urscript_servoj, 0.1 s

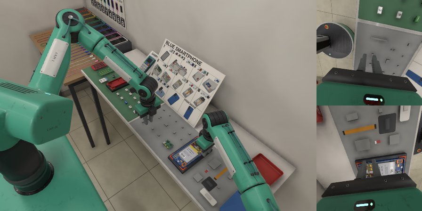R joints 82 25 -84 93 82 -91 157, 605 -63 55, 3 1 -100, -100 -1 -3, 18. L joints -55 142 41 118 105 -57 -26, 503 219 65, -1 0 -100, 100 2 -1, 17. Torso joints 604. Base. Camera 138 -329 839, 43 55 -71, 80 -61 1
servoj([1.4317, 0.4362, -1.4742, 1.6291, 1.4247, -1.5921, 2.7419]) # right
rq_move(214) # right
servoj([-0.9572, 2.4716, 0.7186, 2.0587, 1.8385, -0.9975, -0.4526]) # left
rq_move(214) # left
set_torso([0.604])
set_base([0.000, 0.000, 0.0000])

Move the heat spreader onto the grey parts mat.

servoj([1.4425, 0.3902, -1.4942, 1.5784, 1.4117, -1.5728, 2.7398]) # right
set_base([0.000, 0.000, -0.0002])
